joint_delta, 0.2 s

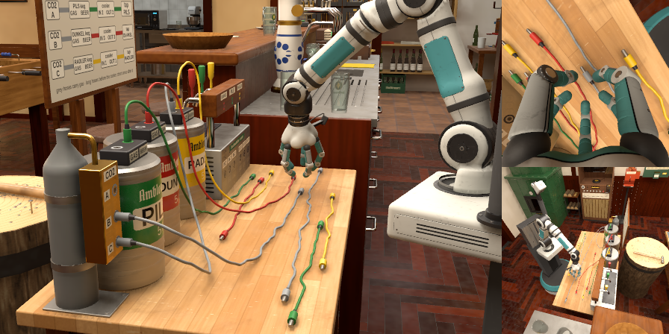R joints 1 16 115 -23 45 -94, 548 -74 86, 9 -28 -96, -32 90 -29, 49, tips 0 -33 147, 31 -10 147, 19 26 147, -19 26 147, -31 -10 147. Torso joints 513. Base. Camera -281 1355 547, 56 -79 -27, -82 -58 0

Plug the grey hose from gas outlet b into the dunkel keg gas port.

R534511478602512390499t500500500i500500500m499499500r500500500l500500500 B500500500
